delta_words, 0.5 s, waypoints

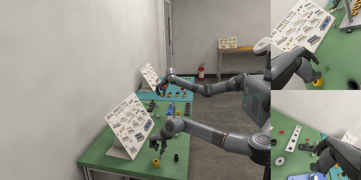R 168 548 1406, 6 100 4, -67 1 74, 34, tips 16 22 123, 26 72 125, 6 72 125, -13 40 66. L 65 656 825, -9 99 -8, 69 1 -72, 13, tips 17 -26 123, 25 -67 125, 6 -44 75, -13 -41 66. Base. Camera 721, -3 33 94, 100 10 0

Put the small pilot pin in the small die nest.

R left 15 down 54 away 87 tipaway 1 cw 20 tipright 2 open 1t500500500i500500500m500500500r500500500 L right 0 open 1t500500500i499500500m500500500r500500500 B500500500
